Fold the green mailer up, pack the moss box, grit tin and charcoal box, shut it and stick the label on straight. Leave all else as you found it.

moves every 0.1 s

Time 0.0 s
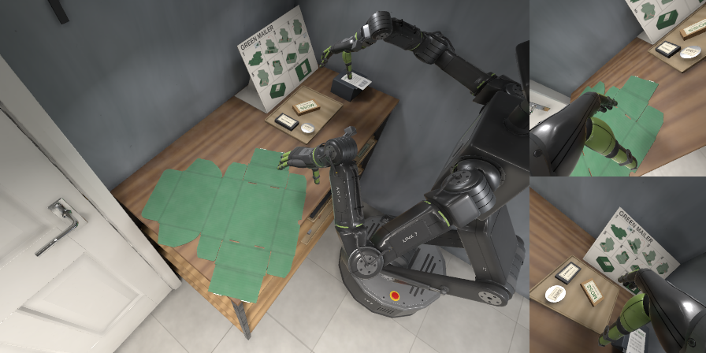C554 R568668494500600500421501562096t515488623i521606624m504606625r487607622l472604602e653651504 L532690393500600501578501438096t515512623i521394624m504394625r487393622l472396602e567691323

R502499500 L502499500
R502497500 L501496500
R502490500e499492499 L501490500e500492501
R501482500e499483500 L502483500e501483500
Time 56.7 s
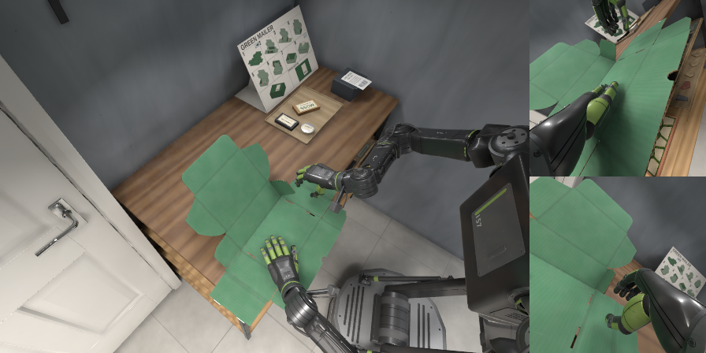C554 R538705386478596517424472559040t515519624i521574625m504574625r487573622l472577609e614681421 L518734330491596526525527407030t556396574i527357597m504347602r483356597l460377585e577697241

R515465493t500504500i500495500m500496500r500494500e491488504
R514460488t500504500i500495500m500496500r500494500l500495500e485488498
R509469489t500504500i500495500m500496500r500494500l500495500
R503486494t500504500i500495500m500496500r500494500l500495500
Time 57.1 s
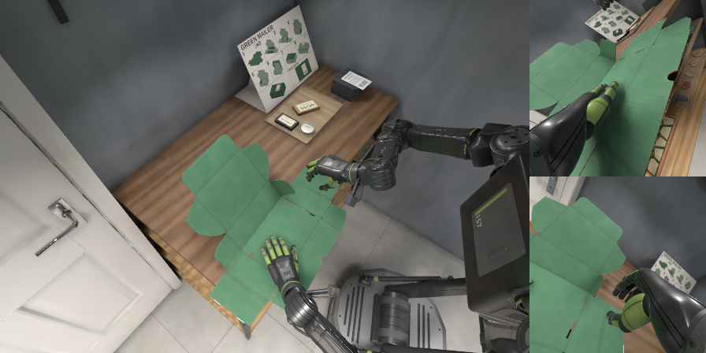C554 R543691383478596517425472559029t515524624i521567625m504569625r487565622l472570609e610677421 L518734330491596526525527407029t556396574i527357597m504347602r483356597l460377585e577697241

Rt500504500i500495500m500496500r500494500l500495500
Rt500504500i500495500m500496500r500494500l500495500
Rt500504500i500495500m500496500r500494500l500494500 Lm495524519
Rt500504500i500494500m500496500r500494500l500494500
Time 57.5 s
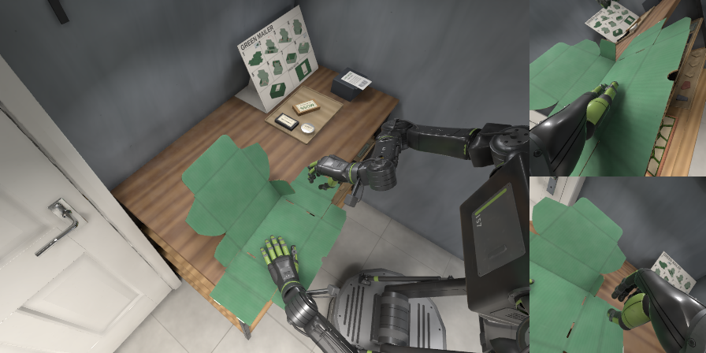C554 R543691383479596517424472559019t515529624i521561626m504564625r487558622l472563609e609677421 L518734330491596526525527407029t556396574i527357597m504347602r483356597l460377585e577697241

Rt500504500i500494500m500496500r500494499l501494500
R500499500t500504500i500494500m500496500r500494499l501494500 Li500501502
R497500499498497499500t499505500i500494500m500496500l500494500 L501509495
R491501496495491498500t499505500i500494500m500496500l500495500 L500500496
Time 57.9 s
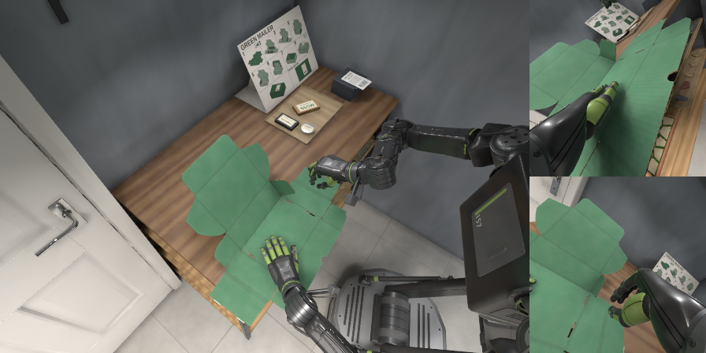C554 R542691382479597514422475557008t515534624i521554626m504559625r487551621l472555609e610677421 L518733330491596525525526407029t556396574i527357598m504348603r483356597l460377585e577697241

R487502494492486497500t500505500m500496500 L499491497m495524519
R486502493492484496500t500505500m500495500 L499485497i500500499m496522517
R487502493492484497500t500505500m500495500 L499477493i500499498
R487501492491485497500t500505500m500495500 L498465485497499498500m499514510
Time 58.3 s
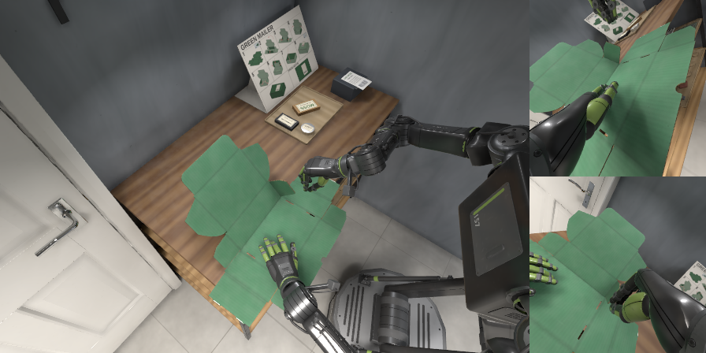C554 R535693378483599498409486540000t515539625i521551626m504553625r487551621l472553609e612676424 L517725328494598520526521406018t556396574i527357597m500369620r483356597l460377585e574694240

R488501492491485497500t501505499i500497499m500499500 L497454479m501502501
R488501492491484497500t502518493i499490496m500496498 L496450478m504485490
R487502493491484497500t503523490i499487494m500495497 L497460482m504481486
R486501494491485497500t502515494i499491496m500497498 L499480491m503486489
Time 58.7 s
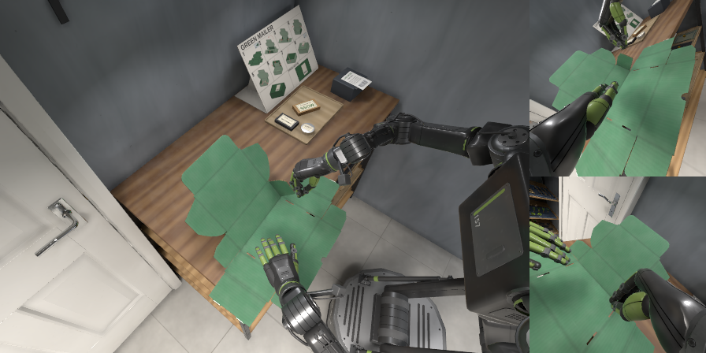C554 R530694374492598482402495519000t514545623i523550626m504550624r487551621l473553609e613675425 L515707320494598519527520406025t556396574i527357597m503355611r483356597l460377585e570687233

R486502493491485497500t501504498i499496498m500501500e495494500 L501494498m501491492
R486502493491484497500t501500499i498498499 Lm501493493
R489507494493487498500
R492518495496494499500t501501499 L501500500m500499499
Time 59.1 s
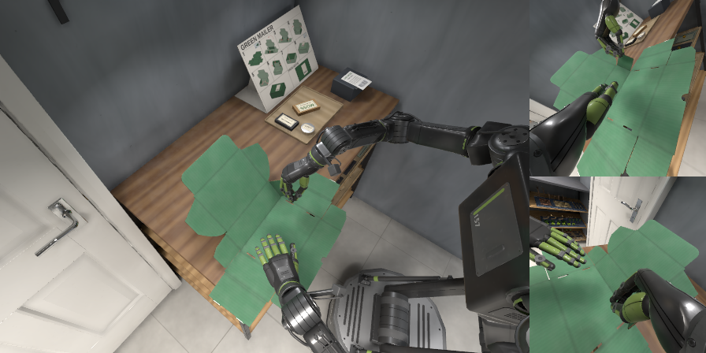C554 R524696371501595470400500499000t514542623i521552626m504552624r487551621l473553609e611673424 L515707320494598519527520406029t556396574i527357597m505348605r483356597l460377585e570687233

R494528496499498500500 Lm500500499
R495530497
R495530497 Lm500499498
R495530497
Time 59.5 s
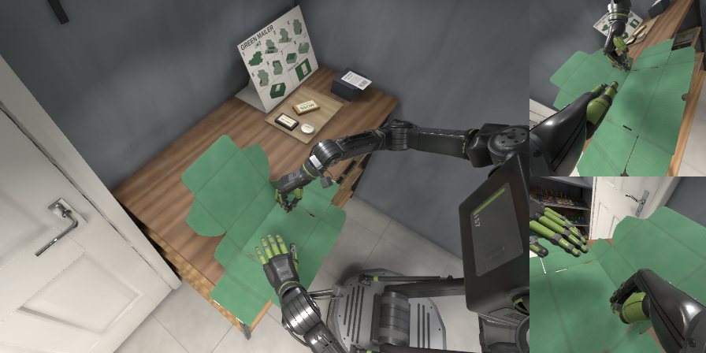C554 R521710370501595469400501498000t514542623i521551626m504552624r487551621l473553609e611678421 L516707320494598519527520406029t556396574i527357597m504348603r483356597l460377585e570687233

R496527497
R499521498
R500516499
R501514499
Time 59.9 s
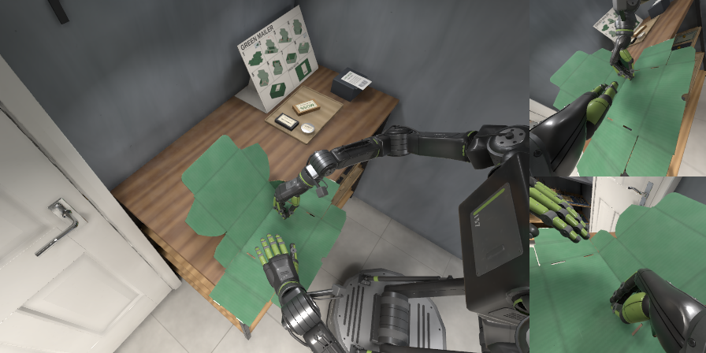C554 R520719369501595469400500498000t514542623i521551626m504552624r487551621l473553609e612682418 L516707320494598519527520406029t556396574i527357597m504347602r483356597l460377585e570687233

R501511499
hold
hold
R501499500
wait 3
R502499500 L501498501
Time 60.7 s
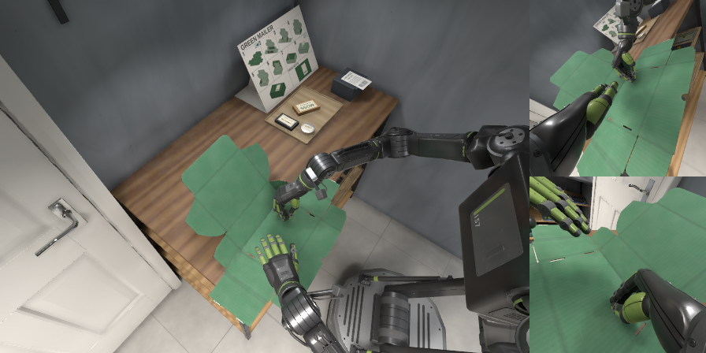C554 R520722369501595469400500498000t514542623i521551626m504552624r487550621l473553609e613683417 L516707320494598519527520406029t556396574i527357597m504347602r483356597l460377585e570687233

R503499500 L502498501
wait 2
Ri500497499
hold
R501502500
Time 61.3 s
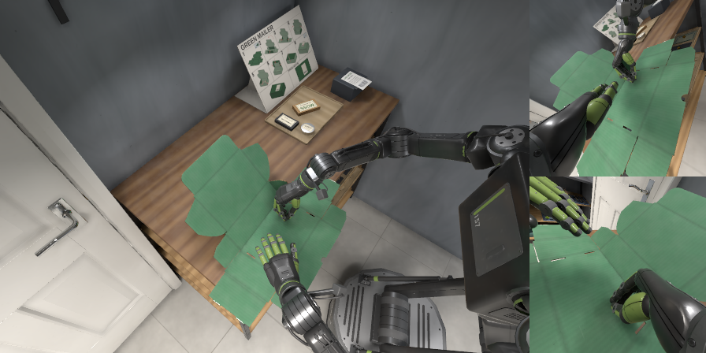C554 R521722369501595469400500498000t514542623i521551625m504552624r487550621l473553609e613683418 L516707320494598519527520406029t556396574i527357597m504347602r483356597l460377585e570687233

R501505500
R501507500r500501501
R502509500t501503499
R503510500t501503500
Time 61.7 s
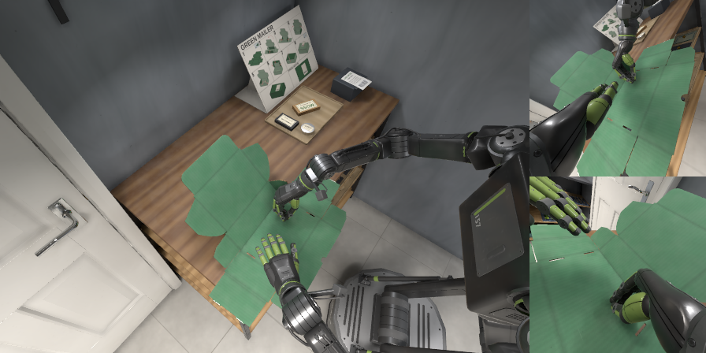C554 R520722369499595470400499498000t514542623i521551625m504551624r488547619l473553609e613684417 L516707320494598519527520406029t556396574i527357597m504347602r483356597l460377585e570687233

R504511500m500501501
hold
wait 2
Lt509506504i499504505m500501502
Lt522529519i497513514m500511510r500504505l501501501
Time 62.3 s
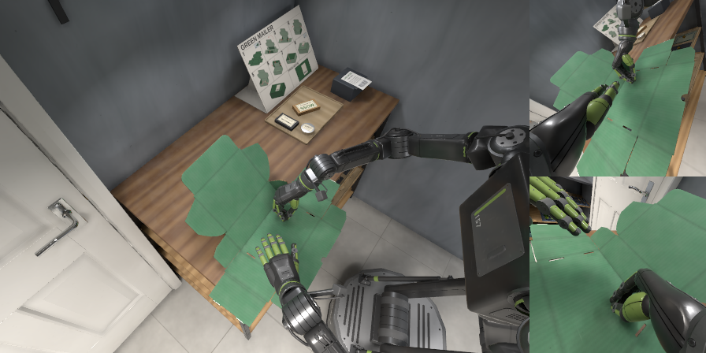C554 R520722369499595470400498498000t514542624i521551626m504550623r488547619l473553609e613684417 L516707320494598519527520406031t561400576i526359600m504348604r483356597l460378585e570687233

Lt515559537i496522520m500525518r502513512l503504505
Lt483582545i496529520m500536517r504525519l507510511
Lt446585531m499528511r504531518l509514514
Rt501504499 Lt450557513i498515507m499517505r502521511l508513511
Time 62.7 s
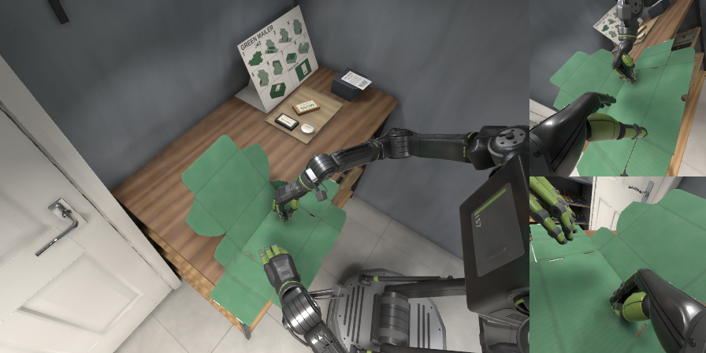C554 R520722369499595470400499498000t514542624i521551626m504550623r488547619l473553609e613684417 L516707320494598519527520406091t539493626i522389622m504386624r487386619l469389598e570687233

Lt466530499i499507503m500510502r501512505
Rt501503499 Lt487512497l502504503
Lt492505498
R505512500 L499499500500499500500t496494500i500505501m500506500r500506500l501504502
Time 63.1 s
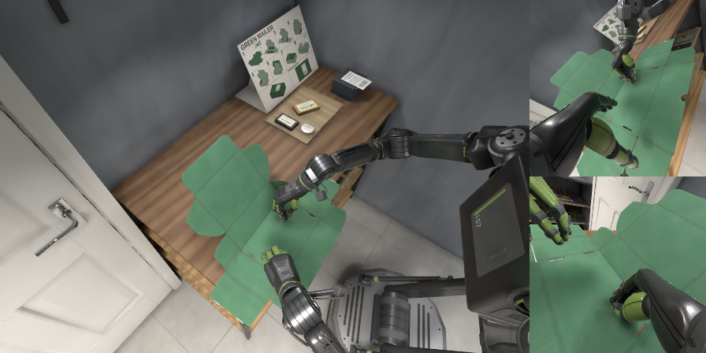C554 R520722369499595470400498498000t514542624i521551626m504550623r488546619l473553609e613684417 L516707320494598519527520406096t516511623i521394624m504393625r487393622l472395602e570687233

L486497500501492500500t498484501i500512501m500513500r500513500l501509505
R505513500 L471495499501485501500t499484501i500514501m500513500
L463494499501482501500t500487500i500512500m500512500r500511500l500505503
L462493499502482502500t500488500i500512500m500512500r500512500l500509503
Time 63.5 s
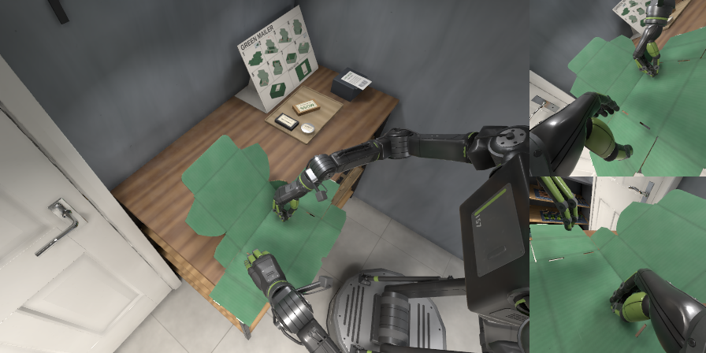C554 R519723369499595470400498498000t514542624i521551626m504549623r488546618l473553609e613684417 L503705319490598519547522414067t515493624i521411625m504410625r487408622l472405607e567686236

L463493499502482502500t500494500i500511500m500512500r500512500l500510503
L463493499501481502500t500495500i500505500m500505500r500505500l500509502
L463493499501481502500i500503500m500505500r500505500l500506500
L462493499501481502500t500493500i500503500m500501500l500504500
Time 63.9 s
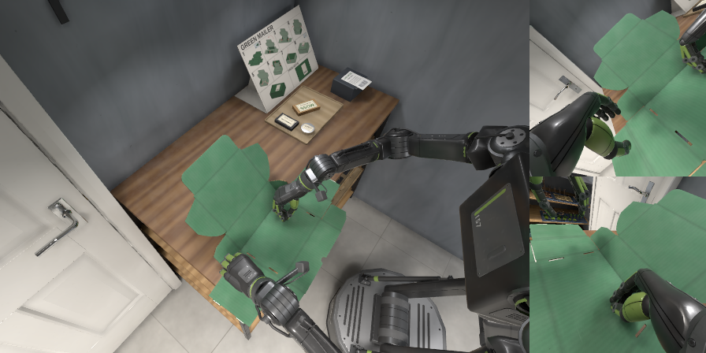C554 R519723369499595470400498498000t514542624i521551626m504549623r488546618l473553609e613684417 L486703318483597518568525431052t515486624i521419625m504419625r487418622l472417609e564685243

L462493499501481502500t500499500i500502500m500503500
L464494499501482503500t500492499i500505499m500503499l500501500
L471502503501486502500t500502500i500499500m500501500
L479513507500490502500t500503500i500499500
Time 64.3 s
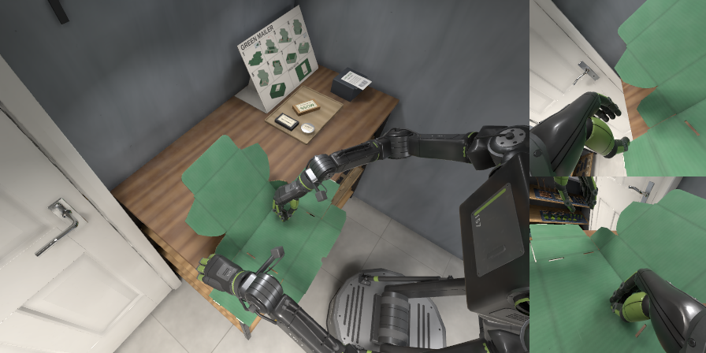C554 R519723369499595470400498498000t514542624i521551626m504549623r488546618l473553609e613684417 L471703319478596515582527449046t515482624i521422625m504421625r487420622l472418609e559683253

L487523512500495502500
L494530515
L499531516
L502527517
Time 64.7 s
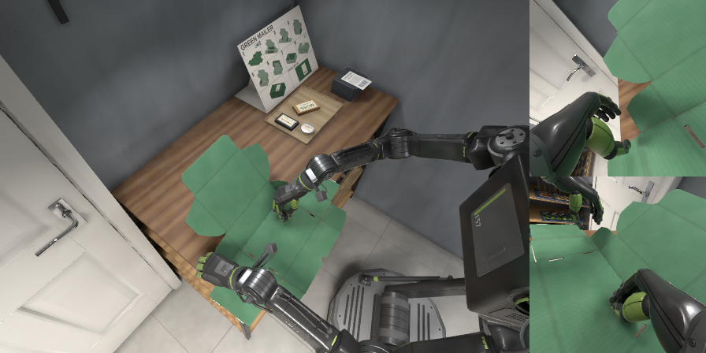C554 R519723369499595470400498498000t514542624i521551626m504549623r488546618l473553609e613684417 L469716325477596514583527452049t515485624i521421625m504421625r487420622l472418609e560685260

Rt501504499 L507516516
L513504512
R506513500 L520497504
Rt501503499 L525495495
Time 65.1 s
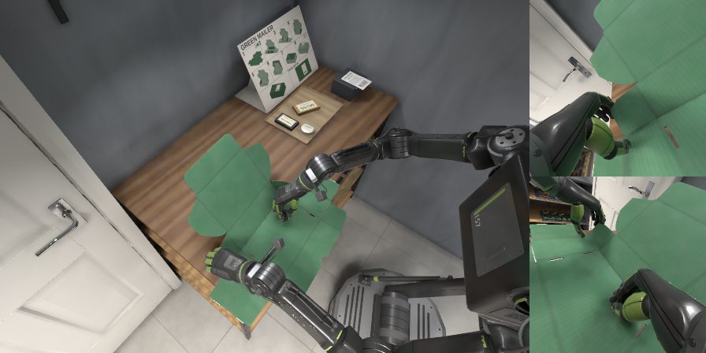C554 R519723369499595470400498498000t515542624i522551626m504549623r488546618l473553609e613684417 L474717328476596514583528452051t515485624i520419625m504421625r487420622l472418609e563688262

L526492492i501502500
L527489496
L527488503i501502500
L526489508
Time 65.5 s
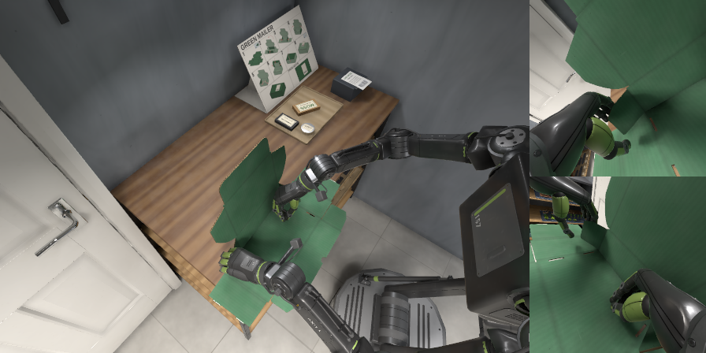C554 R519723369499595470400498498000t515542624i521551626m504549623r488546618l473553609e613684417 L486713327476596514583528453050t515486624i521420625m504421625r487420622l472418609e568693256

L525491513i501502500
L524494517
L521497522
L517500525
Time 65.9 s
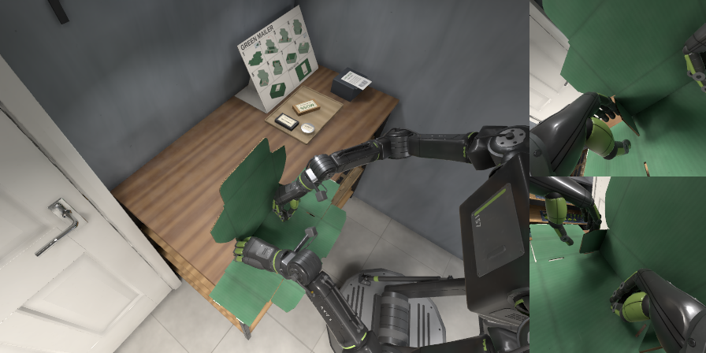C554 R519723369499595470400498498000t515542624i521551626m504549623r488546618l473553609e613684417 L495711335476596514584528453049t515486624i521421625m504421625r487420622l472418609e571696259

L512503526499501500500
L509507526
R505514500 L503509524e495497513
L498511520i500499501e490493508
